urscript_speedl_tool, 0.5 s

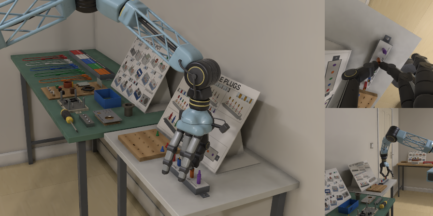R 114 601 1125, -4 100 -5, -64 -6 -77, 0, tips 0 -12 176, 30 96 176, 0 11 178, -30 94 176. Camera 676, 1 36 93, 100 -3 0

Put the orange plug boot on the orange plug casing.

speedl(in_tool([0.000, 0.000, 0.000, 0.00, 0.00, 0.00]), a=5)
rq_move(236)
set_thumb([0.000, -0.031, 0.007])
set_index([0.000, 0.009, -0.004])
set_middle([0.000, 0.039, 0.011])
set_ring([0.000, 0.008, -0.004])
